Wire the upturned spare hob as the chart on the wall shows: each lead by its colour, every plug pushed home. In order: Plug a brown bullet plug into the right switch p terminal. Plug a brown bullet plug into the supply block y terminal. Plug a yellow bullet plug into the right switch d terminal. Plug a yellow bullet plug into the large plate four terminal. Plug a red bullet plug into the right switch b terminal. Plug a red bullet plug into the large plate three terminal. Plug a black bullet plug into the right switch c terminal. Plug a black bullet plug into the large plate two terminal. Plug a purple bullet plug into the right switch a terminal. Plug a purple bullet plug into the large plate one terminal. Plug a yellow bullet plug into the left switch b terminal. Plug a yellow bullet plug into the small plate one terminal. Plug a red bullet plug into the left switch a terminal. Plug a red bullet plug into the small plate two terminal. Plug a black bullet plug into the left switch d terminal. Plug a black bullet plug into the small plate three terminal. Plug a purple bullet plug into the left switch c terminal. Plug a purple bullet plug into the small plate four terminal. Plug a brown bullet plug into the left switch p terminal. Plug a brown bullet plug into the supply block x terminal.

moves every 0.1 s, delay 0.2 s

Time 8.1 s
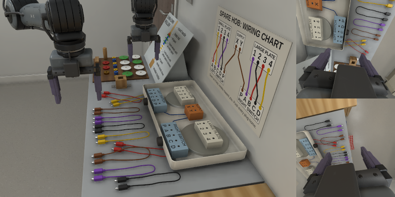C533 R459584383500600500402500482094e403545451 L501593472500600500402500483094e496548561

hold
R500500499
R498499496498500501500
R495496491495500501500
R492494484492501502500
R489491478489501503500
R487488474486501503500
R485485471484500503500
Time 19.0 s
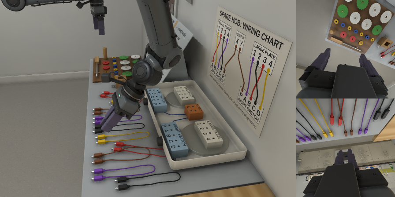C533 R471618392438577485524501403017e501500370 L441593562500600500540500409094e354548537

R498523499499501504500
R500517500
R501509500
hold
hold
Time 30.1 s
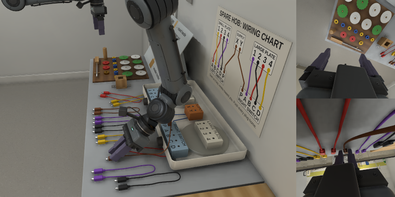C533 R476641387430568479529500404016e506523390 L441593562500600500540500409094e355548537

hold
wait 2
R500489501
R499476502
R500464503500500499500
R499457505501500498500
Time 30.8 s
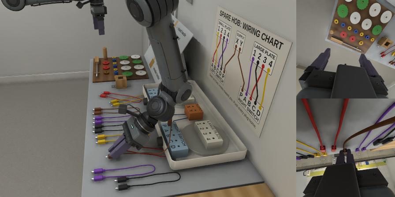C533 R476638387430568479529500404011e506521388 L441593562500600500540500409094e354548537

R502454507503500491500
R506455510505500484500
R513458519506500479500
R522463529507500477500
R531472536507502477500
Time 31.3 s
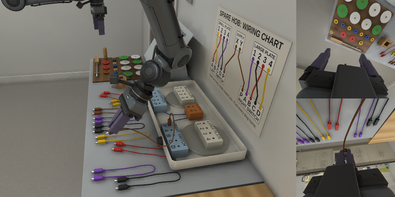C533 R478614391444581483529500404011e501499369 L441593562500600500540500409094e355548537

R536481540507503477500
R538485543507504477500
R539486543506504477500
R540486542506504476500
R540486542506503476500
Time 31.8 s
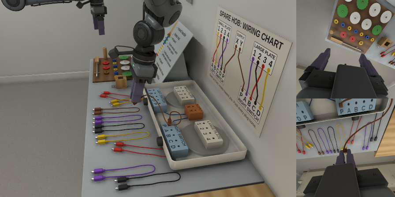C533 R497601412485599496524499403011e492485360 L441593562500600500540500409094e355548537

R542489540505502476500
R546495538505501476500
R548504531505500476500e511511507
R548512522505499477500e508511506
R546517513505499479500
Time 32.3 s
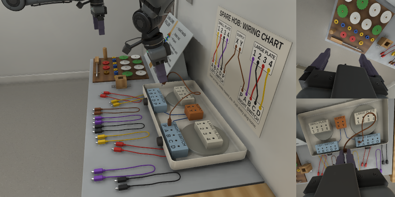C533 R521596434530595506520500402011e496489363 L441593562500600500540500409094e354548537

R540521506504500481500
R536523502503500481500
R531528500502499485500
R526533498502499490500
R517534496501500494500
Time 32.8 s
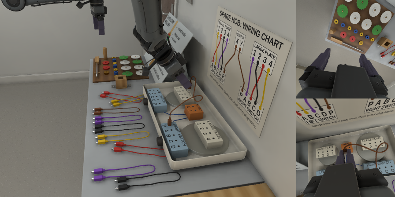C533 R543606440562578512520500402011e500499369 L441593562500600500540500409094e354548537

R508532495
R502525496e505513512
R501518497
R501510498
hold
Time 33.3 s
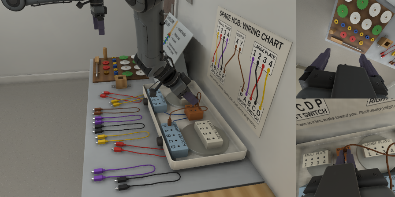C533 R550622438567573513520500402011e503511377 L441593562500600500540500409094e354548537

hold
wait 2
R500502500
R500505500
R500506500
R500505500
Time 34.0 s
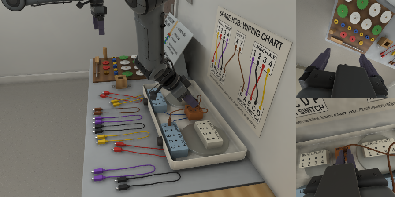C533 R550624438567573513520499402011e504512378 L441593562500600500540500409094e355548537

R500505500
R500505500
R500506500
R500507500
R500508500
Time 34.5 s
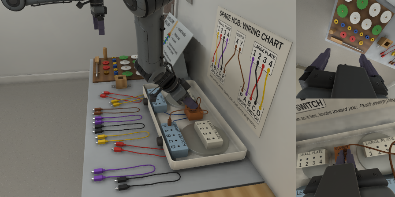C533 R550626438567573513520500402011e504514380 L441593562500600500540500409094e354548537

R500509500
hold
R500505500
hold
hold
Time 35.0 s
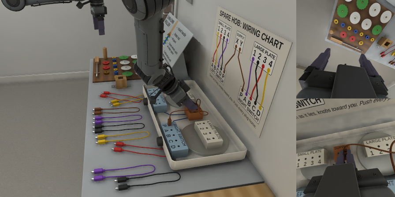C533 R550628438568572513520500402011e504516381 L441593562500600500540500409094e354548537

R500503500
R500501500499499501510
R500501500500499501506
R500501500500500501500
hold
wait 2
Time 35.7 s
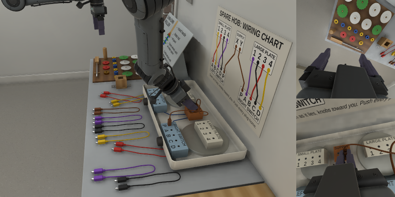C533 R550628438567573514520500402016e504515380 L441593562500600500540500409094e355548537

hold
hold
R493490498
R486478497
R480468495499500505500
R478463496498500511500
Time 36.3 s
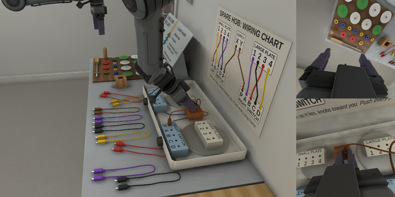C533 R549627438567573514520500402017e503514379 L441593562500600500540500409094e355548537

R480464495497500514500
R482468496497500516500
R483471496497500518500
R475475491496500521500
R454484481494500527500
